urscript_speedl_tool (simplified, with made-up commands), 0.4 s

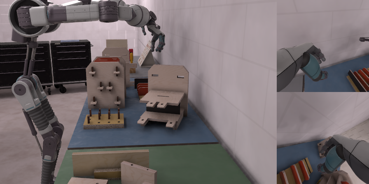R 119 233 1963, -19 95 -26, 58 -11 -81, 42, tips 22 23 154, 34 88 155, 9 84 155. L 84 150 2380, 3 88 -47, -100 1 -5, 42, tips 21 -27 153, 34 -89 154, 9 -89 154. Base. Camera 565, 0 26 96, 100 1 0

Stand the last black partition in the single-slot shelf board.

right: speedl(in_tool([0.037, -0.171, 0.048, 0.31, 0.10, 0.64]), a=5)
right: rq_move(194)
right: set_thumb([0.000, 0.011, -0.001])
right: set_index([0.000, -0.012, -0.001])
right: set_middle([0.000, -0.007, -0.001])
left: speedl(in_tool([0.000, 0.000, 0.000, 0.00, 0.00, 0.00]), a=5)
left: rq_move(165)
left: set_thumb([0.000, 0.000, 0.000])
left: set_index([0.000, 0.000, 0.000])
left: set_middle([0.000, 0.000, 0.000])
set_base([0.000, 0.000, 0.000])
